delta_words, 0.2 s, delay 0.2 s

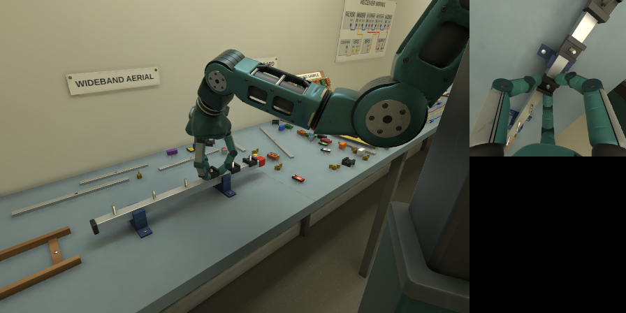R -56 299 545, 1 100 2, 64 1 -77, 27, tips 0 -20 151, 19 11 152, -20 12 151. Base. Camera 368, 0 44 90, 100 0 0

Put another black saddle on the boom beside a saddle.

R down 5 near 1 close 15t500507497i485495494m516496494 B500500500
